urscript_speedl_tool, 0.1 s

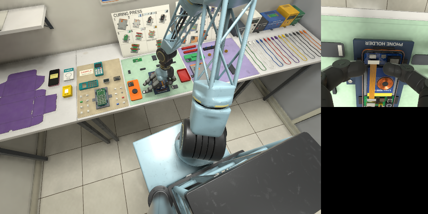R 20 797 582, -4 100 -1, -96 -4 -27, 28, tips 0 -27 158, 30 124 157, 0 24 160, -30 124 157. Base. Camera 831, 0 89 46, 100 0 0

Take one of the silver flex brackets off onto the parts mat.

speedl(in_tool([-0.001, 0.000, 0.021, 0.00, 0.00, 0.00]), a=5)
rq_move(225)
set_thumb([0.000, 0.010, 0.004])
set_index([0.000, 0.000, 0.000])
set_middle([0.000, -0.013, 0.004])
set_ring([0.000, 0.000, 0.000])
set_base([0.000, 0.000, 0.00])
